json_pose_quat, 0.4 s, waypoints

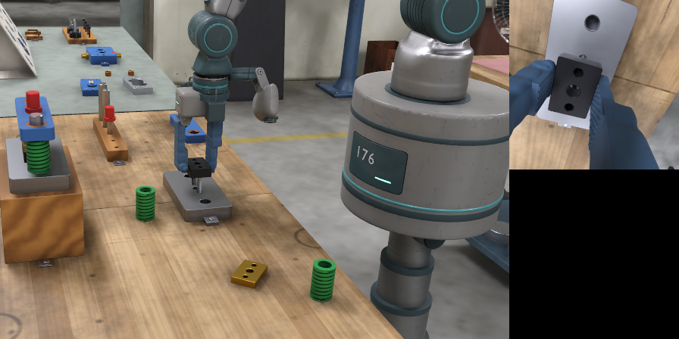R 472 -144 72, 0 1 -100, -96 30 1, 40. Base. Camera 1160 839 561, -59 -72 -38, -79 61 7
{"arm": {"position": [0.472, -0.144, 0.072], "rotation": [0.000, -0.594, 0.805, 0.003], "gripper": 0.040}, "base": [0.000, 0.000, 0.000]}

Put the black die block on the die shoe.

{"arm": {"position": [0.472, -0.144, 0.061], "rotation": [0.001, -0.594, 0.805, 0.003], "gripper": 0.027}}
